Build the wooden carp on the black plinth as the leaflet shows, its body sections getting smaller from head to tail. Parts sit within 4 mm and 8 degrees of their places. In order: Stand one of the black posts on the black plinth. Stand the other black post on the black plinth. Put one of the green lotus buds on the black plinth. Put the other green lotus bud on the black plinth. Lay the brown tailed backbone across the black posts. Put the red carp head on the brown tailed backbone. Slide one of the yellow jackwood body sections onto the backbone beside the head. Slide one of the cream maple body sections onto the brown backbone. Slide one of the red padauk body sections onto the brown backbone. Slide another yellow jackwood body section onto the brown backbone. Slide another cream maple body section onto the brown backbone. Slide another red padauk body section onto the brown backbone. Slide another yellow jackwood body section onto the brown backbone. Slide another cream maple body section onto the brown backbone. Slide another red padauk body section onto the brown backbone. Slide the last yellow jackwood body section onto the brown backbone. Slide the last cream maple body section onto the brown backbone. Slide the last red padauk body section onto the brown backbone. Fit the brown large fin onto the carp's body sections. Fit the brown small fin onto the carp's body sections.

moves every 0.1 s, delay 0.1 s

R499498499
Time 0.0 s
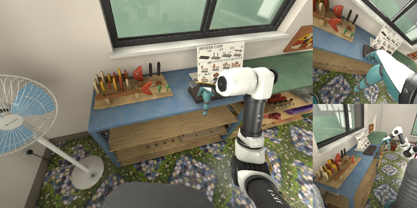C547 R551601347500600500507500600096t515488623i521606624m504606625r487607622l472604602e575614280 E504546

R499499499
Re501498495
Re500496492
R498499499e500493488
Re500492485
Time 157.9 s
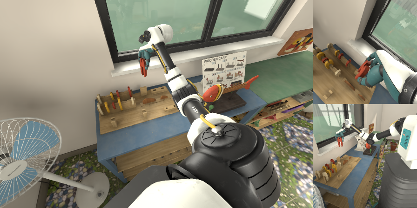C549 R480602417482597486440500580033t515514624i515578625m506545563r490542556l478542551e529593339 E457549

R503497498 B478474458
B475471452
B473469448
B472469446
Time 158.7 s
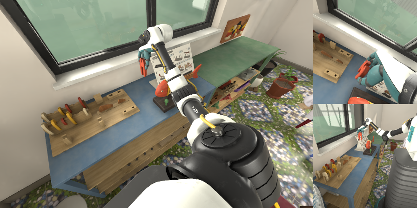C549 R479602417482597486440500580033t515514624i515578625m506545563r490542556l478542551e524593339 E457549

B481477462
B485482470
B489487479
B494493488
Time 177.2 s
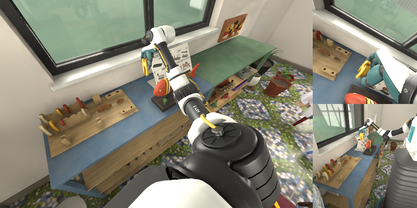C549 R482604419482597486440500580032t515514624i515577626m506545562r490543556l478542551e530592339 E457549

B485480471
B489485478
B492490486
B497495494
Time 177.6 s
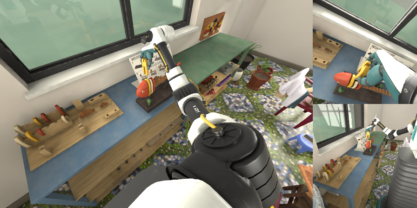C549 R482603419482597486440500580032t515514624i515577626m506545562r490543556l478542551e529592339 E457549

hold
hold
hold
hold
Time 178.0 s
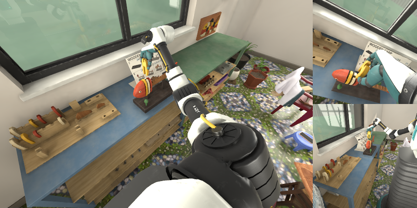C549 R482604419482597486440500580032t515514624i515577626m506545562r490543556l478542551e530592339 E457549

hold
hold
hold
hold
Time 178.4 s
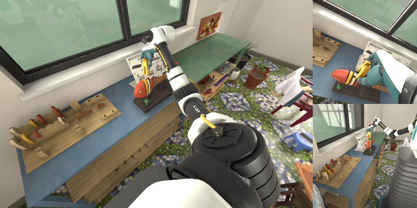C549 R483604420482597486440500580032t515514624i515577626m506545562r490543556l478542551e530592339 E457549

hold
hold
hold
R508499503500498500500
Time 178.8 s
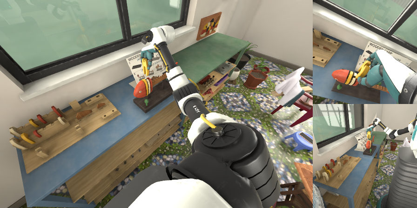C549 R483604420482597486440500580032t515514624i515577626m506545562r490543556l478542551e530592339 E457549

R516502509500495501500
R523512514501493501500
R524522515501493501500
R519531511501494501500
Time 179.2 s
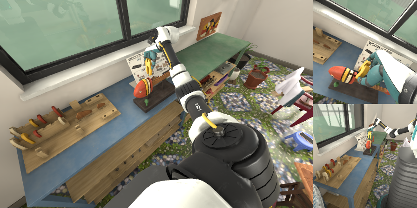C549 R489607424482597486435499576032t515514624i515577626m506545562r490543556l478542551e532589341 E457549

R511533506500496501500
R501528498
R496519494
R495508493
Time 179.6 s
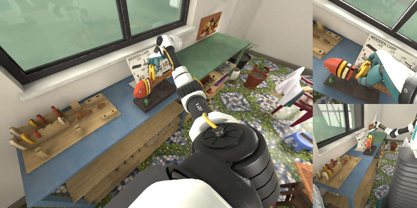C549 R492619426482597484431499573032t515514624i515577626m506545562r490543556l478542551e533589340 E457549

R498503495
hold
hold
hold
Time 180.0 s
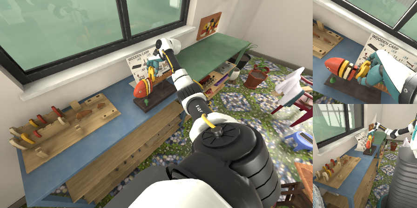C549 R491621425482597485431499573032t515514624i515577626m506545562r490543556l478542551e534591339 E457549

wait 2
R500499498
R500502498501500499500
R500508498
R499514497502500498500
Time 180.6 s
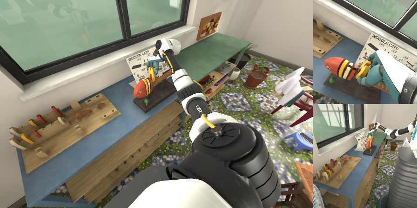C549 R491622425483597485431499573032t515514624i515577626m506545562r490543556l478542551e534591339 E457549

R499521496505500495500
R497525496508500491500
R497525495509500490500
R497521496508500492500
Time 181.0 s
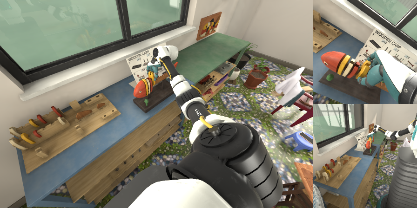C549 R491631425490599492431499573032t515514624i515577626m506545562r490543556l478542551e533596337 E457549

R498512497505500495500
R499505498503500497500
R500500498
hold
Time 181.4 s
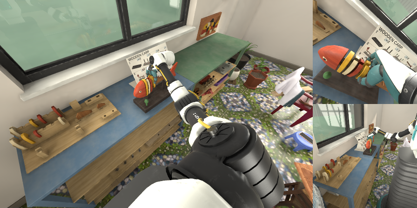C549 R491636425497600498431499573032t515514624i515577626m506545562r490543556l478542551e532601334 E457549

hold
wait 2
R500500498499500501500
R500502499
R500504499
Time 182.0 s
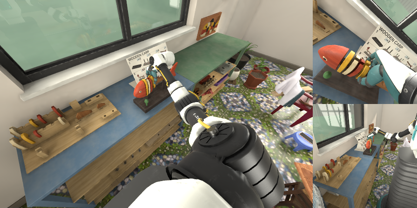C549 R491636425496600497431499573032t515514624i515577626m506545562r490543556l478542551e532601333 E457549

R499503498
R499502497
R498499496
R498498496
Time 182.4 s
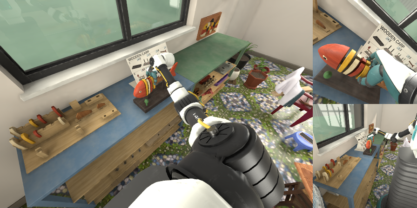C549 R490638424496600497431499573032t515514624i515577626m506545562r490543556l478542551e532601333 E457549

R498498496
R499500497498500502500
R500502499495500505500
R502503501492500509500
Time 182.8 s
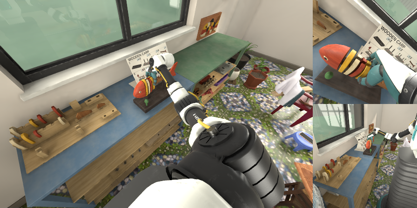C549 R490639424495600496431499573032t515514624i514577626m506545562r490543556l478542551e532602333 E457549

R503503501491500510500
R502501500493500508500
hold
hold
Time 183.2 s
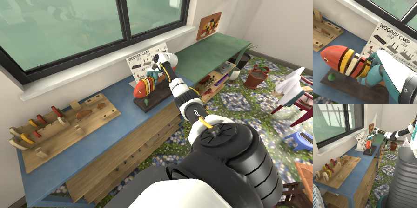C549 R490640424484598485431499573032t515514624i514577626m506545562r490543556l478542551e532597336 E457549

hold
Rt500506499i501494499
R500497498t501500500i500499500
R500496498t500498500i500502500
R500494498t500496500i500504500
R501487498t500490500i500512500m500499503r500499502l500499501
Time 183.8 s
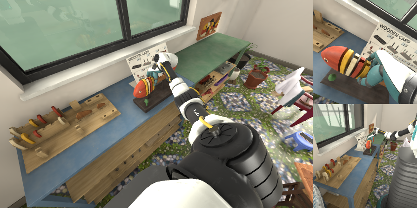C549 R490640424483598485431499573034t515512624i514578626m506545562r490543556l478542551e532597336 E457549

R501478498t500487500i500515500m500499506r500498506l501497503
R500470498t500492500i500510500r500499505l501498505
R500466498m500500506r500499503l501499503
R500463498m500500506r500500502l500500502
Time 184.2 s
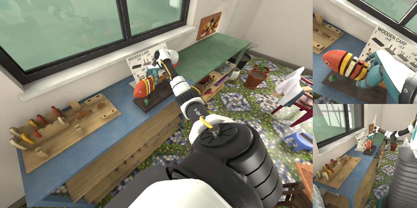C549 R490634424483598486431499573052t515501624i514592626m506544567r490541560l479539554e533596337 E457549

R500462498m500500505r500500502l500501503
R499467498r500500502
R500474498r500500502l500500503
R500485498m500500501r500500502
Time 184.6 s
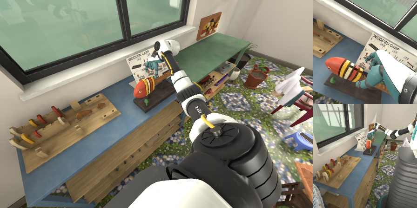C549 R490621424483598486431499573052t515501624i514593626m506544573r490541563l478540558e534592339 E457549

R501492499r500500502
Rr500500502l501500501
R500498498
hold
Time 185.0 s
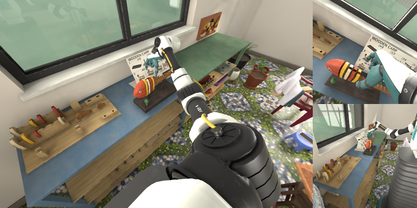C549 R490617424483598485431499573052t515501624i514593626m506544574r490541565l478539559e534591340 E457549

hold
B501501503
B504506512
B509512525
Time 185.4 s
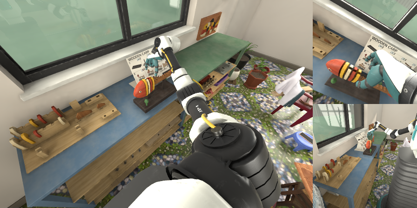C549 R490617424483598485431499573052t515501624i514593626m506544574r490541566l479539560e533591339 E457549

B514519538
B519525550
B522530561
B524534569
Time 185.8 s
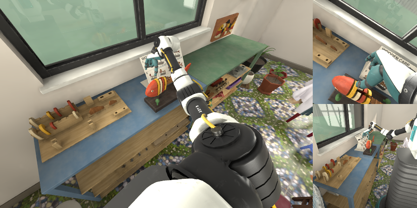C549 R489617424483597486431499573052t515501624i514593626m506544574r490541566l479539560e532591339 E457549

B526537575
B527539579
B527539579
B527539578
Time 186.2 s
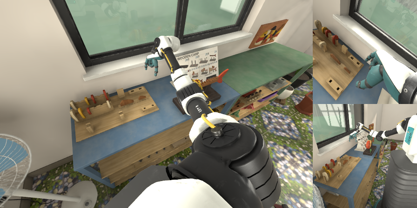C549 R490618424484598485431499573052t515501624i514593626m506544574r490541566l479539560e533591339 E457549

B525536572
B523533566
B520528557
B516522546
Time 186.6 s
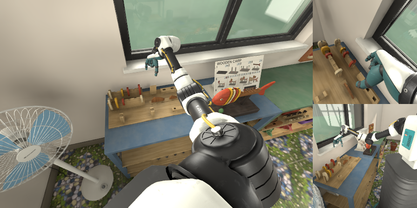C549 R491617424484598485431500573052t515501624i514593626m506544574r490541566l479539560e535591339 E457549

B512516535
B508510521
hold
hold
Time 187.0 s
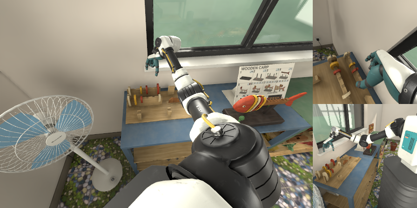C549 R491617424484598485431499573052t515501624i514593626m506544574r490541566l479539560e536591339 E457549

hold
hold
hold
R487498495500504500500t500501500
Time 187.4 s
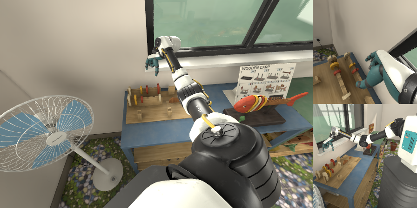C549 R490617424483597485431499573052t515501624i514593626m506544574r490541566l479539560e533591339 E457549

R478498492500508500500t500504500i500498500l500500499
R468498487500513500500t501509501i501494501m500500497r500500498l500500498
R462498484500516500500t500502500i501500500m500499500r500499500l500500499
R458498481500518500500t500497500m500500501r500500501l500500501
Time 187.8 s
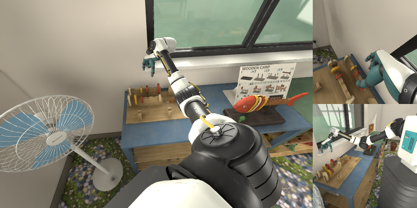C549 R484617422482597487438499579047t515505625i515590626m506544574r490541566l479539559e531595337 E457549

R457498479500519500500i500503499r500500501l500500501
R459498476500519500500
R462500475500519500500
R466509474500518500500
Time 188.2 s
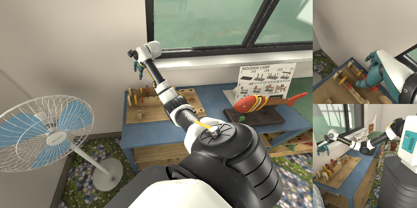C549 R468617415479597491459499591051t515502625i515592625m506544575r490540566l479539560e519604331 E457549

R470521475499517499500
R477537480499513499500
R482546486500509500500
R488552490500506500500
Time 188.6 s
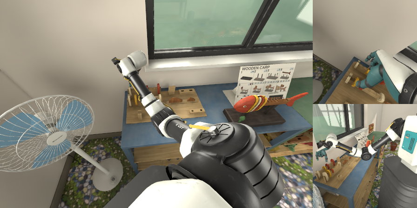C549 R456625407478597495480500598051t515502625i515592625m506544575r490540566l479539560e507611321 E457549

R490548492500505500500
R492538494500504500500
R494527495
R496514497501502500500
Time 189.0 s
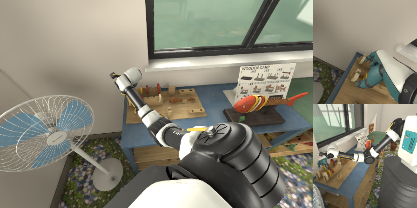C549 R452643404478597496487501599051t515502625i515592625m506544575r490540566l479539560e505616314 E457549

hold
hold
hold
R501507498t500504500i500495500
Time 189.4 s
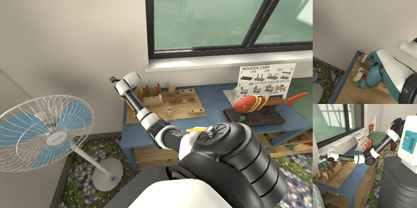C549 R451647404478597497489500599051t515502625i515592625m506544575r490540566l479539560e504617312 E457549

R501516498
R502523498500499500500t500504500i500495500
R501522499t500504500i500495500
R501521499t500504500i500495500
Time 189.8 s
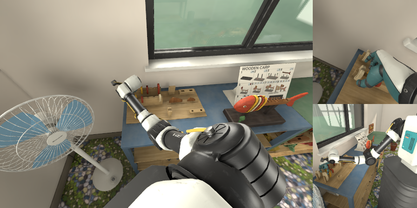C549 R452654404478597497488500599044t515506625i515586625m506544575r490540566l479539560e505618311 E457549

R500517499i500495500
R500510498t500503500i500495500
Rt500503500i500495500
Rt500503500i500495500
